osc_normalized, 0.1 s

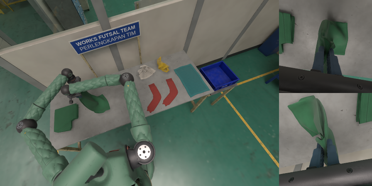R 761 199 1143, 17 -2 -98, 6 100 -1, 9. L 892 190 1141, -5 1 -100, -7 -100 0, 9. Base. Camera 45 -273 2160, 46 -8 -88, -33 -94 -9

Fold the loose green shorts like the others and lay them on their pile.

[-0.001, -0.004, 0.001, 0.000, 0.000, 0.000, 0.91, -0.001, -0.004, 0.002, 0.000, 0.000, 0.000, 0.92, 0.000, 0.000, 0.000]
